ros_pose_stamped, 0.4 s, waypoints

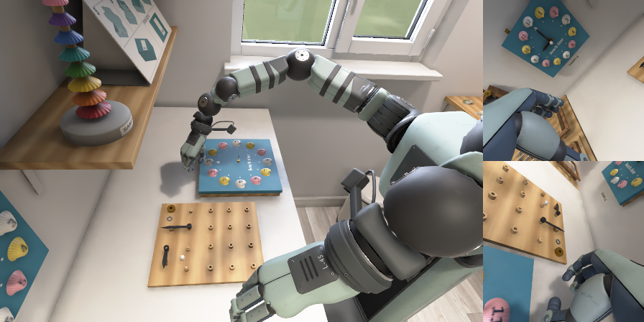R 603 -317 83, -1 0 -100, 68 73 -1, 16, tips 14 18 90, 14 58 91, 5 36 62, -8 34 56. L 526 194 335, 0 0 -100, -100 0 0, 81, tips 13 10 103, 18 -89 104, 3 -89 105, -11 -90 102. Base. Camera 615 303 672, -19 -72 -67, -98 19 7
right_pose: {position: {x: 0.6034, y: -0.3170, z: 0.0835}, orientation: {x: -0.368, y: -0.930, z: 0.004, w: 0.004}}
right_gripper: {position: 0.0163}
right_thumb: {thumb_x: 0.0137, thumb_y: 0.0183, thumb_z: 0.0903}
right_index: {index_x: 0.0141, index_y: 0.0581, index_z: 0.0914}
right_middle: {middle_x: 0.0053, middle_y: 0.0364, middle_z: 0.0624}
right_ring: {ring_x: -0.0082, ring_y: 0.0341, ring_z: 0.0557}
left_pose: {position: {x: 0.5259, y: 0.1937, z: 0.3354}, orientation: {x: -0.707, y: 0.707, z: 0.000, w: 0.000}}
left_gripper: {position: 0.0806}
left_thumb: {thumb_x: 0.0126, thumb_y: 0.0103, thumb_z: 0.1033}
left_index: {index_x: 0.0177, index_y: -0.0890, index_z: 0.1043}
left_middle: {middle_x: 0.0034, middle_y: -0.0895, middle_z: 0.1053}
left_ring: {ring_x: -0.0106, ring_y: -0.0901, ring_z: 0.1021}
base: {forward: 0.0000, left: 0.0000, turn_left: 0.000}

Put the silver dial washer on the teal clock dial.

right_pose: {position: {x: 0.6599, y: -0.2363, z: 0.0835}, orientation: {x: -0.437, y: -0.900, z: 0.001, w: 0.003}}
right_gripper: {position: 0.0138}
right_thumb: {thumb_x: 0.0144, thumb_y: 0.0198, thumb_z: 0.0902}
right_index: {index_x: 0.0143, index_y: 0.0559, index_z: 0.0913}
right_middle: {middle_x: 0.0053, middle_y: 0.0364, middle_z: 0.0628}
right_ring: {ring_x: -0.0082, ring_y: 0.0331, ring_z: 0.0557}
left_pose: {position: {x: 0.5278, y: 0.1933, z: 0.3334}, orientation: {x: -0.707, y: 0.707, z: 0.000, w: 0.000}}
base: {forward: -0.0004, left: -0.0002, turn_left: -0.001}
